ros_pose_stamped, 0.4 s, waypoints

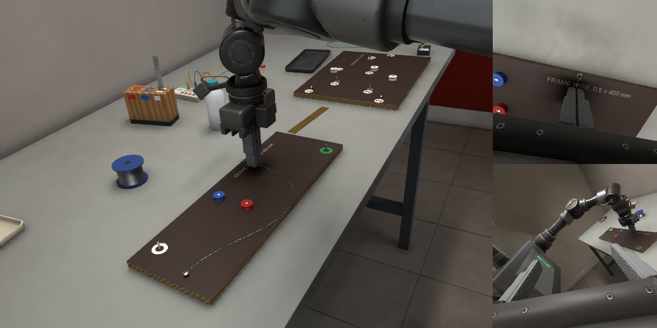R 345 -264 1177, 12 99 -7, 91 -13 -40, 110. L 657 179 851, 0 0 -100, 18 -98 0, 1. Base. Camera 165 664 1253, 62 -59 -51, -72 -68 -9
right_pose: {position: {x: 0.3446, y: -0.2645, z: 1.1770}, orientation: {x: -0.634, y: -0.364, z: -0.406, w: 0.548}}
right_gripper: {position: 0.1100}
left_pose: {position: {x: 0.6573, y: 0.1791, z: 0.8509}, orientation: {x: 0.996, y: 0.093, z: 0.001, w: 0.002}}
left_gripper: {position: 0.0009}
base: {forward: 0.0000, left: 0.0000, turn_left: 0.000}

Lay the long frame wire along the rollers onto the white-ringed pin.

right_pose: {position: {x: 0.3446, y: -0.2646, z: 1.1768}, orientation: {x: -0.634, y: -0.364, z: -0.406, w: 0.548}}
left_pose: {position: {x: 0.6544, y: 0.2228, z: 0.8501}, orientation: {x: 0.932, y: 0.363, z: -0.002, w: 0.002}}
left_gripper: {position: 0.0043}
base: {forward: 0.0001, left: 0.0000, turn_left: 0.000}
